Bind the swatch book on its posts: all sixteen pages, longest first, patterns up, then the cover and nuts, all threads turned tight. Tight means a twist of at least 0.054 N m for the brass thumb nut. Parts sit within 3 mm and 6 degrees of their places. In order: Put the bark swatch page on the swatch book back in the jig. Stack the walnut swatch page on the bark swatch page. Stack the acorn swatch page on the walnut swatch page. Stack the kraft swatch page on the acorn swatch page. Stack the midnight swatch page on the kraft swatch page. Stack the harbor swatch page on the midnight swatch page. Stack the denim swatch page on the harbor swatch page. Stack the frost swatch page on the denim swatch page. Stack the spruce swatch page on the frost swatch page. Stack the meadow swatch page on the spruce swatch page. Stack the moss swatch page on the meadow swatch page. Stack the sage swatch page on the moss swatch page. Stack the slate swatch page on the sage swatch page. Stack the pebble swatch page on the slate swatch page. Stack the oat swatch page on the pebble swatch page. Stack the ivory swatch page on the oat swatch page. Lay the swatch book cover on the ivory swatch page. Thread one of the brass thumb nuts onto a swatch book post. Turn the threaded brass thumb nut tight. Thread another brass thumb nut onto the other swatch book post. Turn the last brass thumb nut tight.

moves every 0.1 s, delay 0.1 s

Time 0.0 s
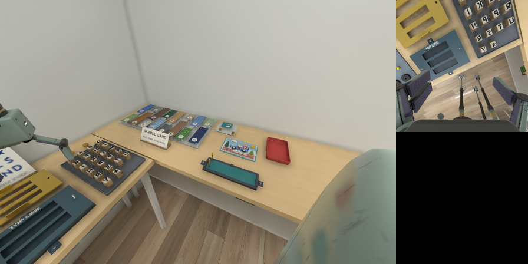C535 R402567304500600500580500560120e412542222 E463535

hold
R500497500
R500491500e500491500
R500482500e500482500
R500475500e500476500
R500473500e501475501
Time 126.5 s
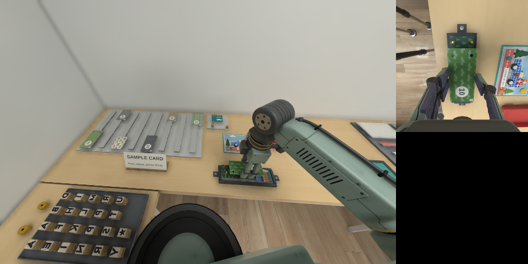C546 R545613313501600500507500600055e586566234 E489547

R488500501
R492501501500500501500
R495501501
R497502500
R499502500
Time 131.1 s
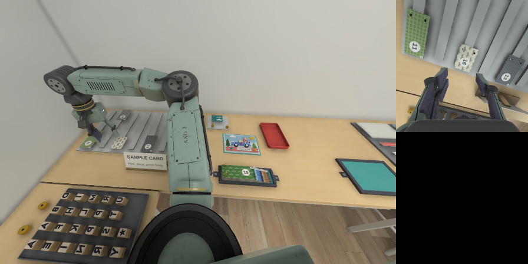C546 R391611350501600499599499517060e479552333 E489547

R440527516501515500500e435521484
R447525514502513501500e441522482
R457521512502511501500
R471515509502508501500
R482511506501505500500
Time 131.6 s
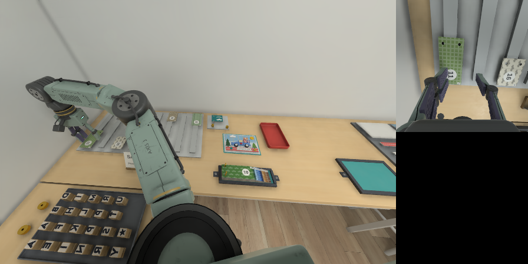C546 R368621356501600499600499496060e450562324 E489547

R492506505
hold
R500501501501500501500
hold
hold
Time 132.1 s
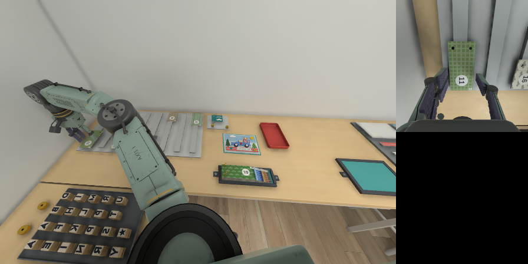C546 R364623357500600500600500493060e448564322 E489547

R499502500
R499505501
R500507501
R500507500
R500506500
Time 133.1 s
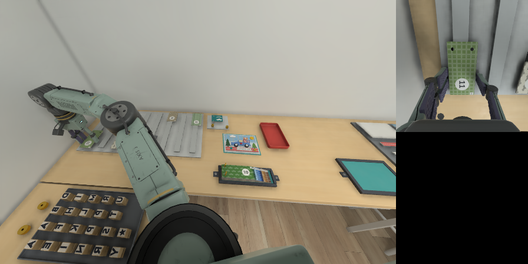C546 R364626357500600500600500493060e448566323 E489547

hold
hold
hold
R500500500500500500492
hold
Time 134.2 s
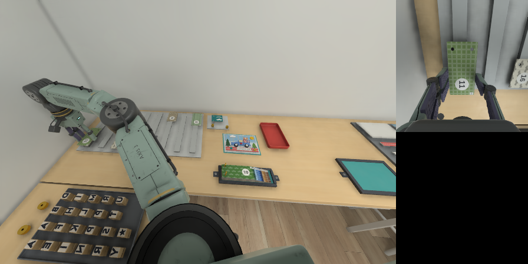C546 R366617357500600500600500494055e450561323 E489547

R531456492500492500500e537470513
R545462490499490499500e552471516
R555471487499487499500
R561482485499485499500
R564489484499485499500
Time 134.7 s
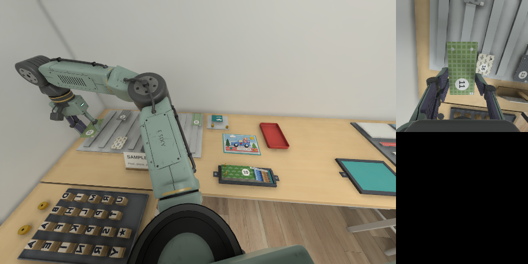C546 R389600351500600501599500514055e477547331 E489547

R564495485498485499500e566491506
R564499485498484499500e566493501
R564500484499484499500e564496497
R564500484499485499500e564500493
R565500484499484499500e565503489
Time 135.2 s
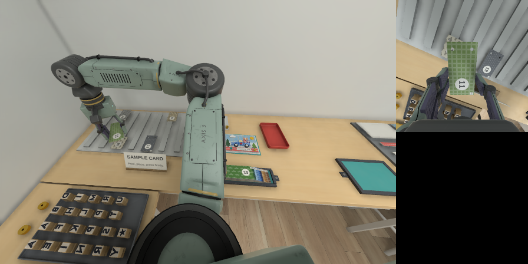C546 R423599343500600501591499541055e512544331 E489547

R564500484499484499500e562506485
R565500484499484499500e562509481
R565500484499485500500e562511476
R564500485499485500500e560514472
R565500485499484499500e559516467
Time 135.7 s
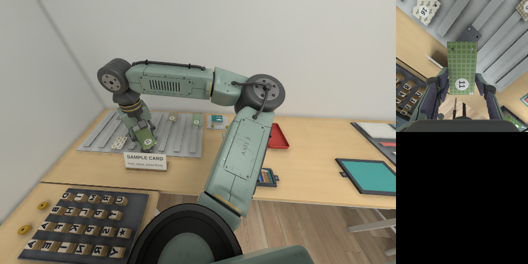C546 R456599335500600501577500564055e545549320 E489547

R564500485499484499500e554520464
R565500484499484499500e554520457
R564500484499484499500e550509447
R564500484499484499500e546498436
R565500484499484500500e542495427
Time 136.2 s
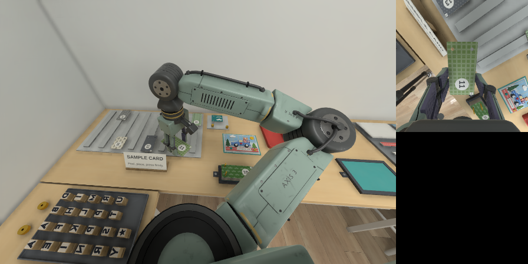C546 R489599327500600500555499583055e572555294 E489547

R564500485500485500500e534499426
R565500485500485499500e527500424
R566500484500484499500e519498421
R564501484499484499500e512502428
R564505485499484499500e506503431
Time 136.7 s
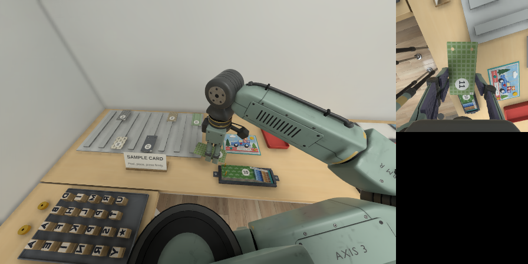C546 R522599319500600500530500595055e585555255 E489547

R563510485500485500500e500506436
R558515486500486500500e496504444
R547521489500489499500e498513459
R533525493500492499500e499516476
R518523497
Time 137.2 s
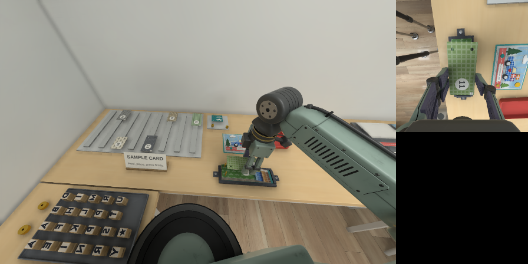C546 R548608312500600500509500600055e584561230 E489547

R507516499
R501508500
hold
hold
R500500500500499500500
hold
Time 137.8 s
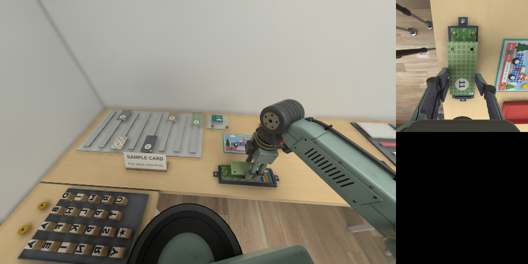C546 R550612312500600500507500600055e585563229 E489547

hold
R496500501
R491500502
R487501503
R486501503
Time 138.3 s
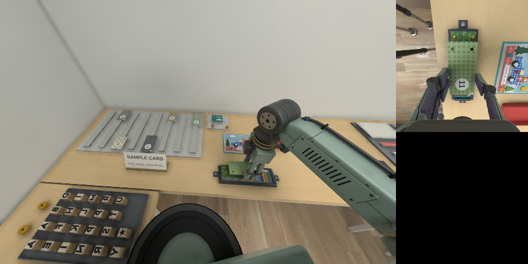C546 R546612313500600500507500600055e585563231 E489547

R488502503
R492502502
R495502501
R497502500
R499502500
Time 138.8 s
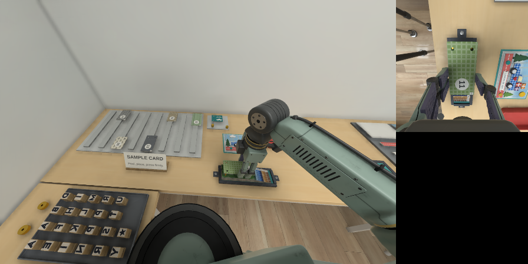C546 R543613313500600500507500600055e586563234 E489547

R500503500
R500505500
R500507500
R500509500e500502500
R500511500e500501499
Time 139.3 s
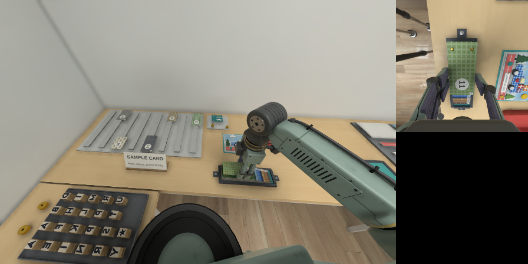C546 R543616313500600500507500600055e586564234 E489547

R500512500e500503500
R500510500
R500506500
R500503500500500500510
R500501500500500500505
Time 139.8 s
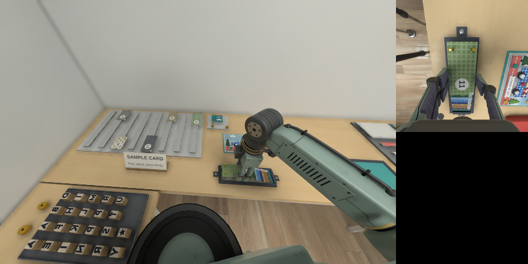C546 R543620313500600500507500600056e586566234 E489547

hold
hold
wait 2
R500494500
R500487501500501500500
R498475504500502500500
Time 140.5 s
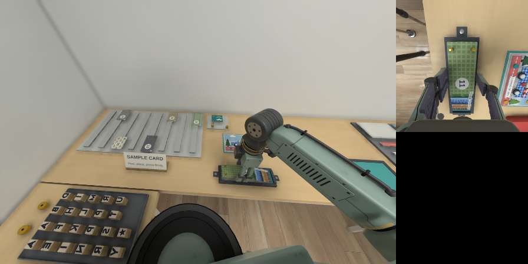C546 R543619313500600500507500600060e586565234 E489547

R495466509500505500500e498478511
R490459519500510500500e497470523
R485457530500516500500e494463536
R478466542500522500500e491463549
R473474552500527500500e486463558
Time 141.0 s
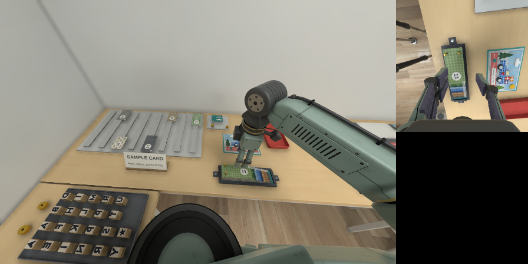C546 R538600323500600500525500597060e583549249 E489547

R470485558501530500500e487482566
R470493560501531500500e484491567
R469501561501532501500e483505569
R470507560501532500500e479507564
R470513558501531500500e474505559
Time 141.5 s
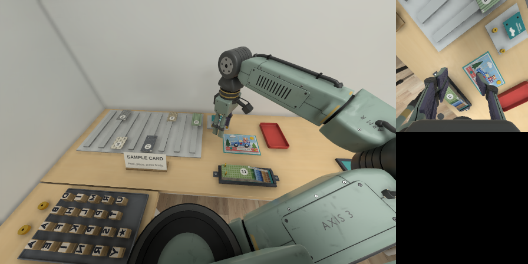C546 R523595353500600500571500570060e574545283 E489547

R471518558501530500500e470502554
R472524557501530500500e468505550
R473530555501529500500e467510548
R475535551501527500500e468515543
R476537547502525500500e469518539
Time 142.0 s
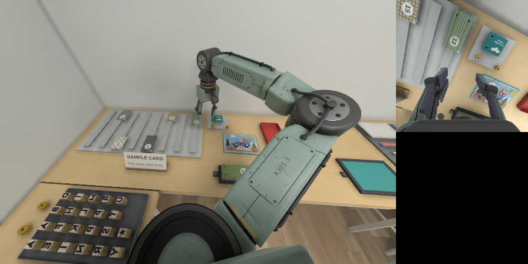C546 R508606381500600499597500525060e557548310 E489547

R480537540502521500500e472518532
R485532532501516499500e476518525
R491523521501511499500e484514516
R495516512501507500500e492510509
R499508506
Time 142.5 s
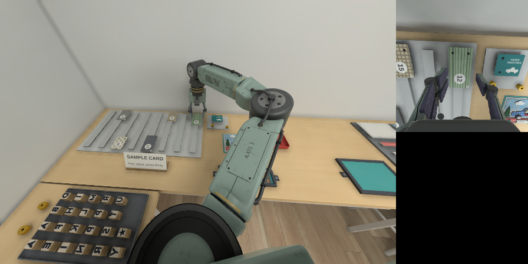C546 R499621398500600500600500494060e546556321 E489547

hold
hold
hold
R500504499
R499506499
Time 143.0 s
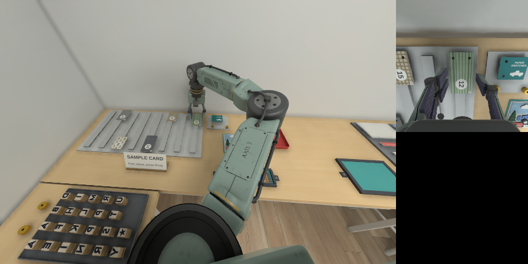C546 R499622399500600500600500493060e546557322 E489547

R499508499
R499509500
R500508500
R500506500
R500504500
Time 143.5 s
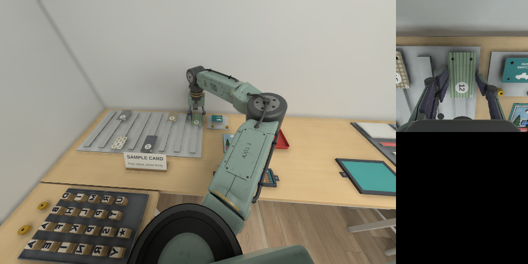C546 R499626399500600500600500493060e546559322 E489547

R500503500
hold
hold
R500500500500500500488
hold
hold
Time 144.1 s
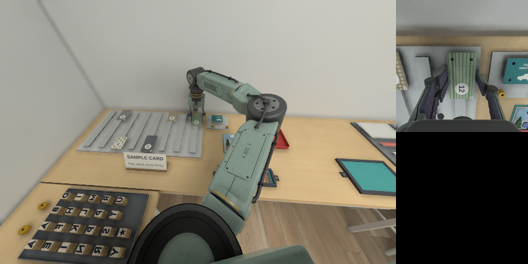C546 R499627399500600500600500493059e546559322 E489547

hold
hold
R500500500500500500492
hold
hold
R500494500
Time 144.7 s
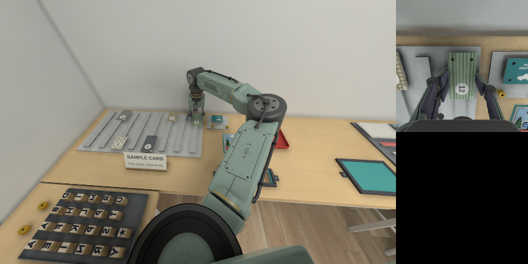C546 R499627399500600500600500493055e546559322 E489547

R500486499
R502473497500498500500e501484494
R504462492500496500500e503478491
R510453483500491500500e510474484
R515451472500485500500
